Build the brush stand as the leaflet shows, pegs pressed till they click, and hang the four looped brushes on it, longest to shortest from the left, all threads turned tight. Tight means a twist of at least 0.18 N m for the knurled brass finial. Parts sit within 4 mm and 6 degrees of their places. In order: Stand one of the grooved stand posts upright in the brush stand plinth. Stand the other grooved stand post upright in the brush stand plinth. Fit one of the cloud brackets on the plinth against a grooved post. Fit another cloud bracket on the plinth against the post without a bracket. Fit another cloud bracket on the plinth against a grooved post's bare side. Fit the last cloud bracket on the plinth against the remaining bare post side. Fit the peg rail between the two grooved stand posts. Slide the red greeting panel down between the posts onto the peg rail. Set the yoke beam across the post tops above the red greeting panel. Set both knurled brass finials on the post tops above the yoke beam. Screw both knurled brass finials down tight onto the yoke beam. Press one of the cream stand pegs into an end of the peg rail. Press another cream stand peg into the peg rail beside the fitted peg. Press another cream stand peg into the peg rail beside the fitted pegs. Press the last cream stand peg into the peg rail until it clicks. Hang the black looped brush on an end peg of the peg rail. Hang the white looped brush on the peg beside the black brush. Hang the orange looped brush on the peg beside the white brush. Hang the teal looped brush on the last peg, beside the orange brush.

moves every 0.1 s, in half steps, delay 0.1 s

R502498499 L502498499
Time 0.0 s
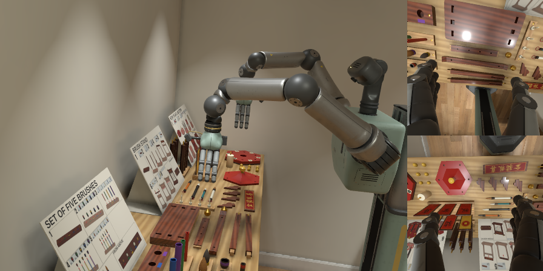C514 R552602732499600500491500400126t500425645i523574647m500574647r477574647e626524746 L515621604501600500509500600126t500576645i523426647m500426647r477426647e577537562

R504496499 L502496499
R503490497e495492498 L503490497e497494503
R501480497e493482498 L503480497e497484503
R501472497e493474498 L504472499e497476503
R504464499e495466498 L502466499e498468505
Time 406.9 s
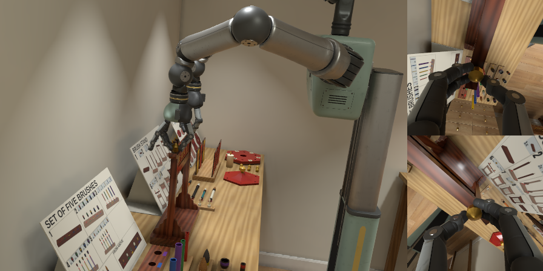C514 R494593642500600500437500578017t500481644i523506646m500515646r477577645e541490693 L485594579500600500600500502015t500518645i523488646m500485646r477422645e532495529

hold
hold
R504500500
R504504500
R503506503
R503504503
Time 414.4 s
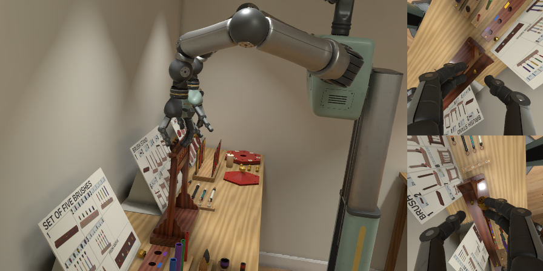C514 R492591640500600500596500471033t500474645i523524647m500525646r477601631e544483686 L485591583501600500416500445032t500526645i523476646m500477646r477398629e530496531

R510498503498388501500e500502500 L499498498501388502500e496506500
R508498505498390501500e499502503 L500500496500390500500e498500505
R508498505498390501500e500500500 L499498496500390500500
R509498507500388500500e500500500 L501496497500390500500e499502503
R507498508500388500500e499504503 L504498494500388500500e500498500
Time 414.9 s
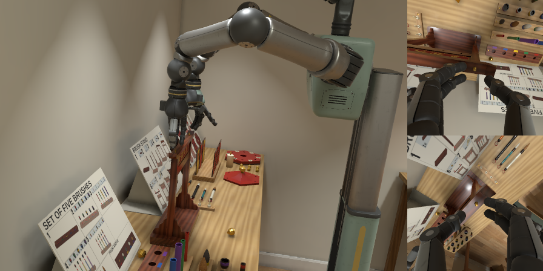C514 R494591640500600500573500568033t500474645i523524647m500524646r477601631e544482687 L483591582500600500505500400032t500526645i523476646m500477646r477397629e531496531

R505498507498392501500e499502503 L504498494500390500500
R503500507498390501500e498502501 L507498495500390500500e499504498
R502502510500390500500e498504501 L507502497500390500500e500500500
R502506510500390500500t500501500i500499500m500499500r500502498e496510501 L508504499501390502500t500499500i500501500m500501500e499508498
R501510508498390501500t500504500i500495500m500495500e498506494 L510510498500390500500t500495500i500504500m500504500e498520494
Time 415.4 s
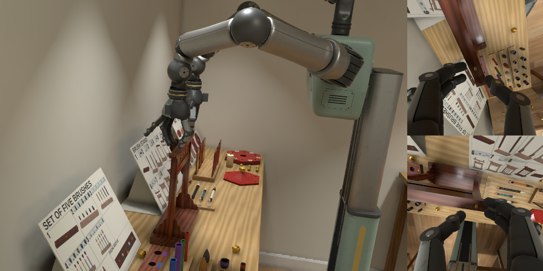C514 R494592642500600500480500598033t500474645i523524647m500524646r477601631e544482688 L484592580501600500588500452032t500526645i523476646m500477646r477397629e531496529

R500512506498394501500 L510512498500392500500e496524495
R500508504500430500500t500504500i500495500m500495500 L506508500500430500500t500495500i500504500m500504500
Rt500504500i500495500m500495500 L504502500t500495500i500504500m500504500
Rt500504500i500495500m500495500 Lt500495500i500504500m500504500
R505498502498504501500t500504500i500495500m500495500 L503498503500504500500t500495500i500504500m500504500
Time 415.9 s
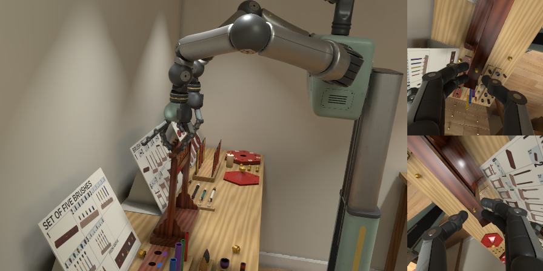C514 R493594642500600501427500568022t500479645i523518647m500518646r477600631e545481686 L485594580501600500599499512021t500520645i523481646m500482646r477397629e531499527

Rt500504500i500495500m500495500 Lt500495500i500504500m500504500
Rt500504500i500495500m500495500 Lt500495500i500504500m500504500
Rt500504500i500495500m500495500 Lt500495500i500504500m500504500
Rt500504500i500495500m500495500 Lt500495500i500504500m500504500
Rt500504500i500495500m500495500 Lt500495500i500504500m500504500
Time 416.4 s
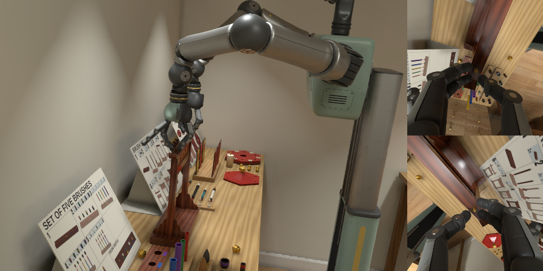C514 R493594643500600500428500569010t500484645i523511647m500511647r477600631e545481686 L485594580501600500599499510009t500513645i523487646m500487646r477397629e531499527

Rt500504500i500495500m500495500 Lt500495500i500504500m500504500
Rt500504500i500495500m500495500 Lt500495500i500505500m500505500
Rt500504500 Lt500505500i500497500m500497500
Rt500504500 Lt500510500i500492500m500492500
Rt500504500 Lt500514500i500488500m500488500
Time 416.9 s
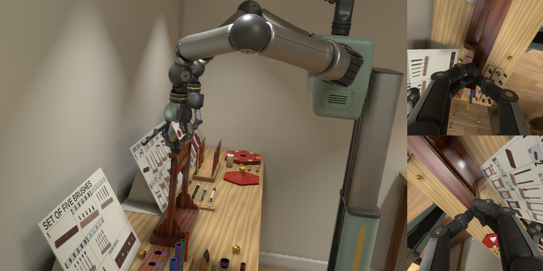C514 R493594642500600500428500569000t500489645i523505647m500505647r477600631e545481686 L485594580501600500599499510002t500510645i523490646m500490646r477397629e531499527

Rt500505500 Lt500514500i500488500m500487500
Rt500502499i500498499m500497499r500502498 Lt500512500i500489500m500489500
Rt500503499i500497499m500496499r500499500
Rt500503498m500496498r500498502
Rm500496498r500498502
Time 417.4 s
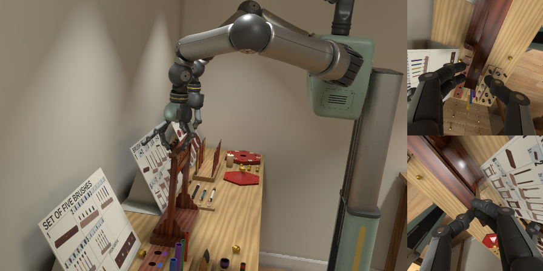C514 R493594642500600500428500569000t500491645i523503646m500506647r477598633e545481686 L485594580501600500599499510034t500526645i523475646m500475646r477397629e531499527

hold
Rr500499500
L503496503
Rr500499500 L503494503
Rr500495503 L503490501
L503484501e500488506
Rr500496503 L503476503e501480508
